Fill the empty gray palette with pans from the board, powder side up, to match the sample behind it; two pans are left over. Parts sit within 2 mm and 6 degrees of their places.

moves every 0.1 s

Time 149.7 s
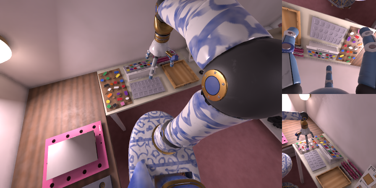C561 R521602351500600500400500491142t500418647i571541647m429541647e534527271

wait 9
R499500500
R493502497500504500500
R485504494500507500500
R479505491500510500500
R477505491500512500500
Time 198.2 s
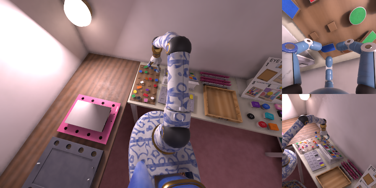C561 R532673410506600498467503594036t500473632i522513632m477513632e537569340

R504500508
R502500503501502500500
hold
hold
R501507499
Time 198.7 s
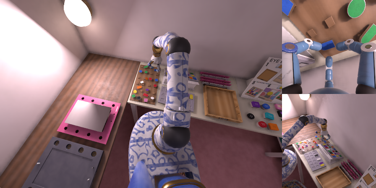C561 R533673412506600499471502596036t500473632i522513632m477513632e537570341

R502513499
R502514500
R501510500
R500506500
hold
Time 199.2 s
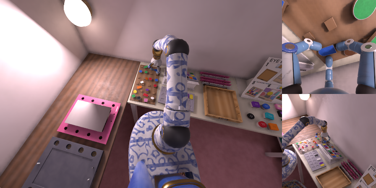C561 R533679411506600499470503596036t500473632i522513632m477513632e538573343

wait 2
Rt500506500i496498500m504498500
hold
Rt500505500i496498500m504498500
Rt500503500i496498500m504497500
Rt500498500i496498500m499500500
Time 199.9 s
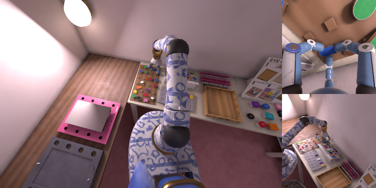C561 R533678411506600499470502596027t500479633i518511633m481512633e537573343

Rt500499499i499499499m501499499
Rt500502498i497498498m504497497
Rt500506498i494496496m508495496
Rt500506498
hold
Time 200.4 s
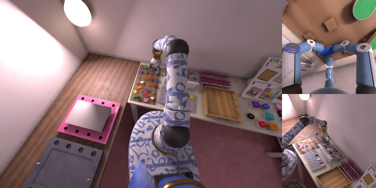C561 R533678411506600499470502596024t500479633i515508631m482512632e537573343

Ri496498498
Rm507494495
Ri497499498m506493495
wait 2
R500494500
R499487499
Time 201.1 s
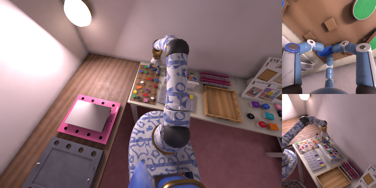C561 R533678411506600499470503595023t500479633i514508630m483512632e537573343

R497485496
R494488492t500506496i497500499m506492495
R489492484
R485495476500499500500
R481497466499491500500
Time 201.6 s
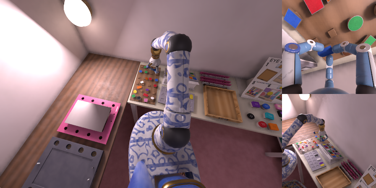C561 R528672405506600500470502595023t500479633i514509631m482512632e535564338

R481499458499481501500
R487500451498472501500i499499500m505491495e508472478
R496500446498466501500
R508499448498463502500
R520500450497462502500
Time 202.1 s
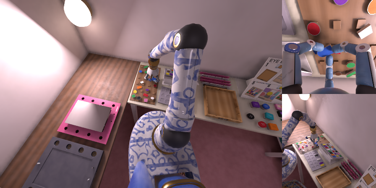C561 R524672378504600502425502566023t500478633i513508631m482511632e540550325

R531500456497463502500
R536501463498463502500
R535504472499463502500
R530505480499464501500
R522505487499469501500i500500501
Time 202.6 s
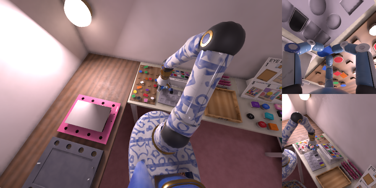C561 R541674360500600502400500502023t500478633i513508631m482511632e555544314

R515503492499476501500
R508502496499487500500i497498497m505492496
R503500499
Ri499499499
hold
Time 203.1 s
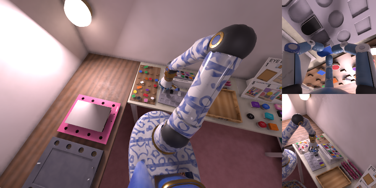C561 R545674358500600501402500480023t500478633i513508630m482511633e560545313

R500501500500500500500m506492495
R499504498
R499507497
R499507498500499500500
R500505500
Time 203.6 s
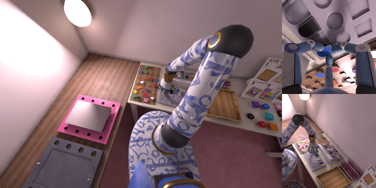C561 R545677357500600501402500479023t500478633i513508631m482511633e560546315

R500503500
hold
hold
R500499500t500504498i500501500m503496498
Rt500500499i499500500m501500500
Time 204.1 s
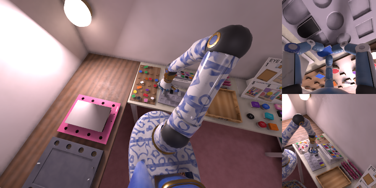C561 R545678357500600501402500479023t500478633i513508631m482511633e560546315

R500498500t500499500i501500500m499500500
R500497500t500498500i502501500m498501500
R500495500t500497500i503501500m497501500
R499491500500502500500t500495500i508504501m495502500
R495488503500508498500t500497500i508504502m497502500
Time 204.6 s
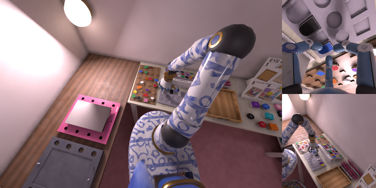C561 R544674357500600501402500482032t500474633i518510631m478512633e559545313

R490487508499515495500
R481491516499523493500i503502501
R473496522500528491500
R467499528501531490500
R465499533503530490500
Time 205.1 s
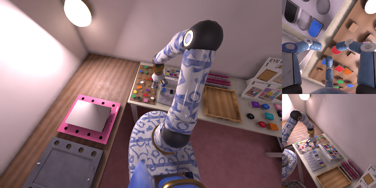C561 R532671368514599497406515529037t500473633i522513632m477514633e544546320

R468499536503525491500
R470500538503519493500
R472500541502511496500
R475500542
R479500543
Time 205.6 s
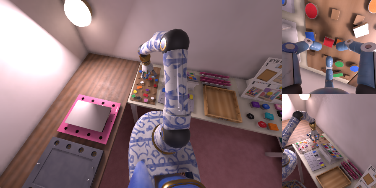C561 R517671390522597495417522551037t500473633i522513633m477514633e529558333

R482500544
R484501546
R488501546
R491501541
R494501536
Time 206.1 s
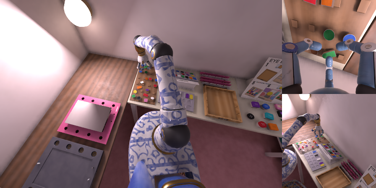C561 R509671413522597495417522551037t500473633i522513633m477514633e523579345

R497501526
R500501517
R501500509
hold
R500500501
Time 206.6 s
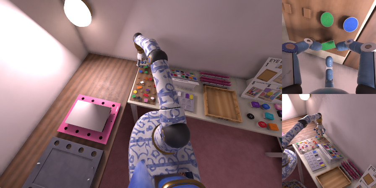C561 R509672420522597495417521551037t500473633i522513633m477514633e520590348

hold
hold
R502507499500501499500
R503514499500502498500
R503514499
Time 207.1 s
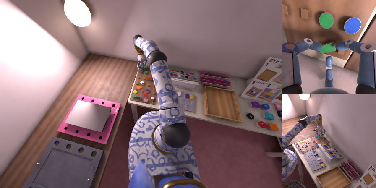C561 R510676420524597495418523553037t500473633i522513633m477514633e520592348

R503510500
hold
R501502500
hold
hold
Rt500504500i498499500m503498500
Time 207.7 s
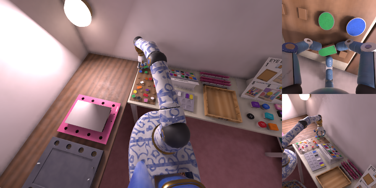C561 R511678420524597495418523553037t500473633i522513633m477514633e520593349

Rt500506500i496498500m505497500
Ri496498500
Rt500504500i496498500m505497500
Rt500498500i499500500m501499499
Rt500500498i497498498m503497497
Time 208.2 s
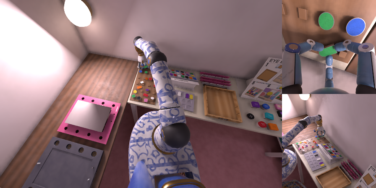C561 R511678420524597495418523553028t500477633i519511633m482511633e520593349

Rt500503497i494497496m506496495
Rt500505497i494496496m507496496
hold
Rt500506497i496497498m506495496
Ri497498499m506494497
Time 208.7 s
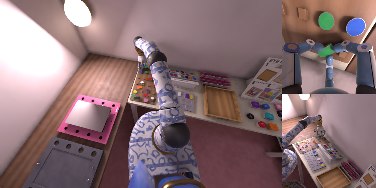C561 R511678420524597495418523553025t500478632i516509631m483511632e520593349

hold
Rm505493496
R500499500
R498494500
R498488500
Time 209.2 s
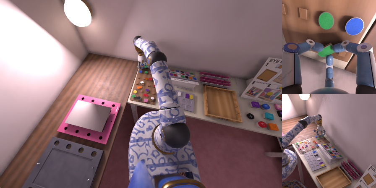C561 R510676420524597495418523553025t500477632i516509631m483511633e520592349

R501486496
R505488492
R511492485m505492496
R515495476e518464489
R516497464500501500500e519458484
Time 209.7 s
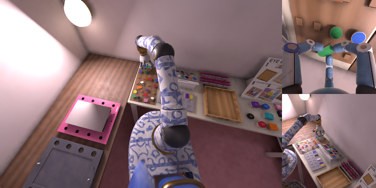C561 R515672411524597496418522553024t500477632i516508631m483511633e525579345

R515498455i498499499m505492495
R512499448
R510499444
R509499442i500499500m505491494
R510500442
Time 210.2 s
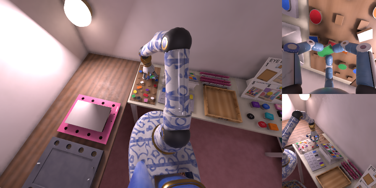C561 R521671382524597497418522553024t500477632i515508631m482510633e530556331

R513500443
R517500446i496499497m506492495
R526500448
R534499454499499500500i497500499
R544499465498493503500
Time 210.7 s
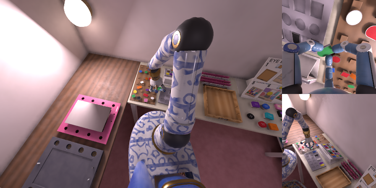C561 R535671355523597497417521551024t500477632i514508630m482510633e534542316

R551500476496485506500
R555502487496477508500i499499499
R553503495497472510500
R545506500498469510500
R536508502499470510500
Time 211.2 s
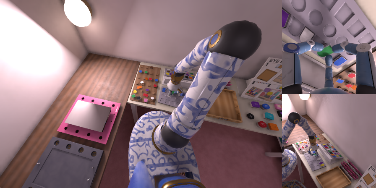C561 R560673350507600499400507506024t500477632i514508630m482510633e556540309

R526507503500474508500
R518505502501479506500i500498499m506493495e535510491
R509503502501488504500e521507494
Re507503497
hold
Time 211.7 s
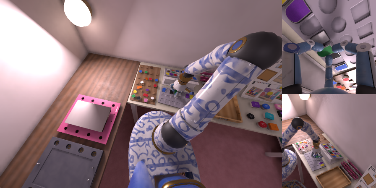C561 R567675351499600501402499480024t500477632i515507630m482510633e571545305

Rt500504498i501500501m504495497
hold
R499502499500501499500t500505498
R499503498500502499500t500503498i500502500m503497497
R499503498
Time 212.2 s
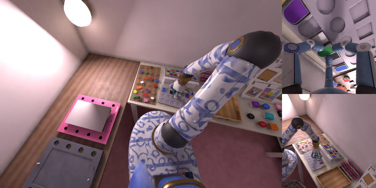C561 R567676351500600501402500482024t500478632i516508631m482511633e570545306

R499503499m503496498
hold
hold
hold
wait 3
Rt500501499m501498499
